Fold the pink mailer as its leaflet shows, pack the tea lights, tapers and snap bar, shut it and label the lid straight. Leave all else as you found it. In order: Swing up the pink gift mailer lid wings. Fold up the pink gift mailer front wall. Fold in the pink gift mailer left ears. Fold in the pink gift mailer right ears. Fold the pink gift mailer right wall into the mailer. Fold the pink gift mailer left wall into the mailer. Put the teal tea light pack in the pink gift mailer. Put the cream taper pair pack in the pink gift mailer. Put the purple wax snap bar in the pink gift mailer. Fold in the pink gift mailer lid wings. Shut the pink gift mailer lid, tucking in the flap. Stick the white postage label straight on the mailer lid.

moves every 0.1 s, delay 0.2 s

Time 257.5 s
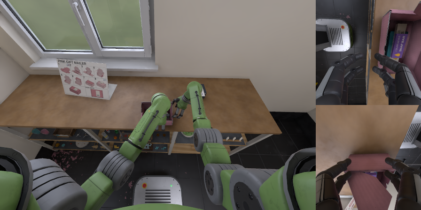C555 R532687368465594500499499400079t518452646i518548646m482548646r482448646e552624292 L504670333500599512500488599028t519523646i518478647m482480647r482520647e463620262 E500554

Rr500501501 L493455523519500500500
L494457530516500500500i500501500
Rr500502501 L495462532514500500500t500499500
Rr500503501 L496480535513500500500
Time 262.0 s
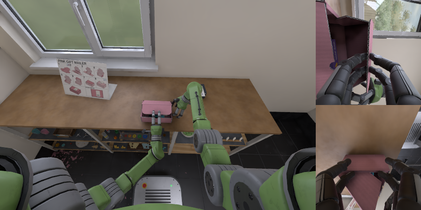C555 R532687369465594502498501400079t518452646i518548646m482532646r482458646e552624291 L499670354500478597500403478000t519507646i518495647m482494646r482507645e453647244 E500554

Rm500529501r500498501
Rm500531500r500497501 Li500536474m500534476r500468480
Rm500531499r500496501
Rm500530498r500495501
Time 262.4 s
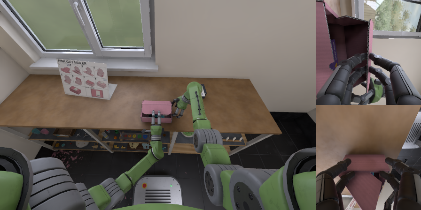C555 R532687369465594502498501400079t518452646i518548646m482538646r482458646e552624291 L499670354500478597500403478000t519507646i518495647m482494646r482507645e453647245 E500554

Rm500527498r500494501 L502501504500500500500t500479489i500531480m500530481r500473485
Rm500514498r500493501 L500501507502502500500t500483492i500526485m500525486r500478489
Rm500488501 L498502510503503500500t500486493i500523487m500521488r500482491
Rm500481502r500495502 L499502511503502500500t500488495i500520489m500519490r500484493
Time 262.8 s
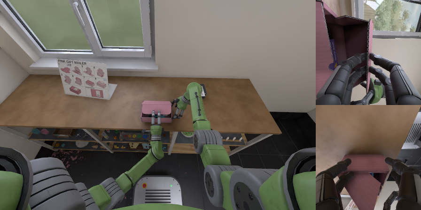C555 R532687368465594503499503400079t518452646i518548646m482568645r482455646e552625291 L499670355501477597500403477000t519507646i518495647m482494646r482507645e454647245 E500554

Rm500483501r500496502 L500503512503501500500t500489495i500519490m500517491r500486494
Rm500491501 L501502512503500500500t499490496i500517491m500516492r500487495
Rm500493501r500498503 L501503513502500500500i500516492m500515492
Rm500493501 L501503513501500500500t500491496m500514492r500488495
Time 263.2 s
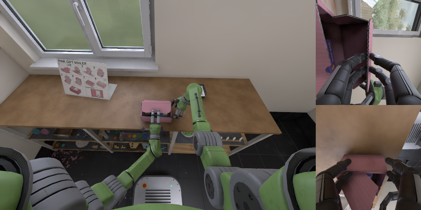C555 R532688368465594504499504400079t518452646i518548646m482553646r482451646e552626290 L498670358503471596499404471000t519508646i518494647m482494646r482508646e455647247 E500554

Rm500494500 L501502512501500500500i500515492
Rm500493500r500501502 L501503508r500489495
Lt500492497m500514493r500489496
Rm500494501r500501502
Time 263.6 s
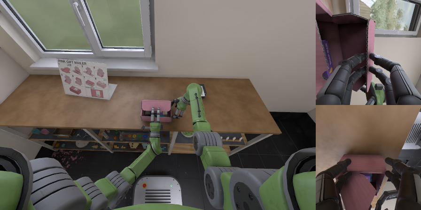C555 R532687368465594504499504400079t518452646i518548646m482550646r482449647e552626290 L498670361503468595499405468000t519508646i518494647m482494646r482508646e458647251 E500554

Rr500502502 Lr500490496
Li500515493
Rm500494501
Rr500503502
L500503504
Rr500504501 L500503505
L499503505499501500500
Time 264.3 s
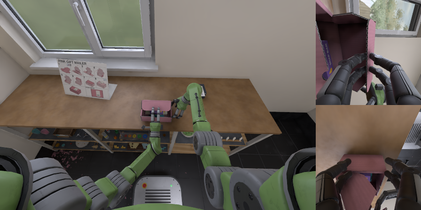C555 R532687368465594504499504400079t518452646i518548646m482549647r482450647e552626290 L498670361503468595499405468000t519508646i518494647m482494647r482508646e458647252 E500554

L499503505
Rr500505501
Rm500493500 L499500503497500500500
L499492499492500500500
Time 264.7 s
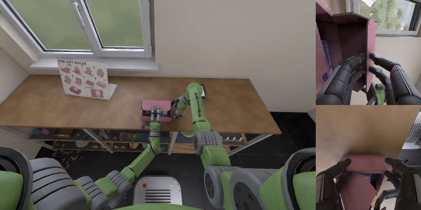C555 R532687368465594504499503400079t518452646i518548646m482549647r482450646e552625290 L498671362504468595499405468000t519508646i518494647m482494647r482508646e458647252 E500554

L498484496488500500500
Rm500492501r500505502 L498479496485500500500
Rr500506502 L498478498483500501500
Rm500492501 L499478500482500501500
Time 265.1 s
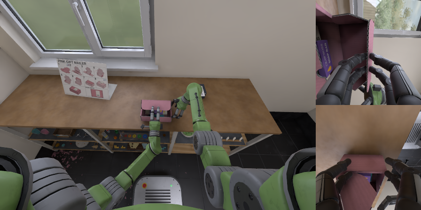C555 R532687368465593504499503400079t518452646i518548646m482549646r482451646e552625290 L498666360504480598499402480000t519508647i518494647m482494647r482508646e454646246 E500554

L500480501484500500500
Rr500507502 L500488501491501500500
hold
Rm500491500r500507502
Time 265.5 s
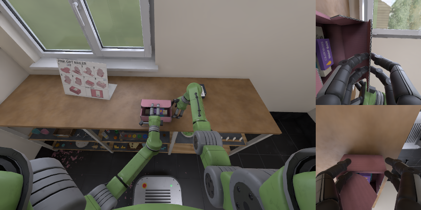C555 R532687368465594503499503400079t518452646i518548646m482549647r482450646e552625290 L498658359504503600499400503000t519509647i518495647m482494646r482509646e448642239 E500554

hold
Rr500508502
hold
L501500501
hold
Rm500490500r500509501
